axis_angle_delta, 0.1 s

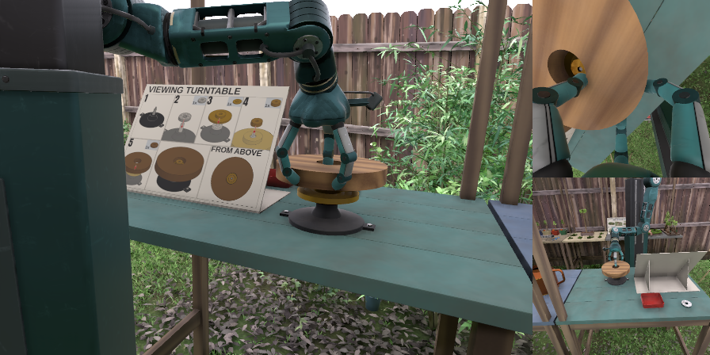R 144 -372 112, 15 -8 -98, -88 45 -18, 80, tips 0 -61 152, 36 21 152, -36 21 151. Base. Camera -452 -240 239, 97 -7 -22, -6 -100 3

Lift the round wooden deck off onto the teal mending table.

position: 0.0 0.1 1.4; rotation: -0.31 -0.95 0.01 0.8; gripper: 6.5; thumb: 0.0 3.2 -0.4; index: -2.3 -1.7 -0.9; middle: 2.2 -1.6 -0.8
